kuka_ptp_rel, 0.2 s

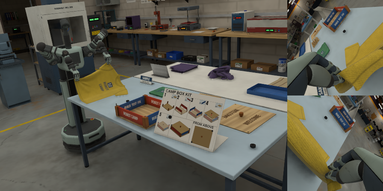R joints 136 34 43 112 49 9 -17, 539 -198 984, 1 -1 -100, 100 -3 1, 0, tips 12 31 106, 19 42 105, 3 41 105, -11 38 102. L joints 139 30 55 106 60 -3 -18, 539 153 1061, -1 1 -100, -100 2 1, 0, tips 12 -32 106, 17 -43 106, 4 -43 106, -10 -38 103. Torso joints 707. Base. Camera 2724 -1247 1613, -72 60 -34, 67 74 -10

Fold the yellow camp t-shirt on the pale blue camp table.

R: PTP_REL {A1 3.47, A2 0.92, A3 1.49, A4 1.37, A5 2.76, A6 -2.84, A7 0.60}
L: PTP_REL {A1 3.17, A2 -0.30, A3 0.85, A4 -1.50, A5 1.82, A6 -3.99, A7 -0.97}
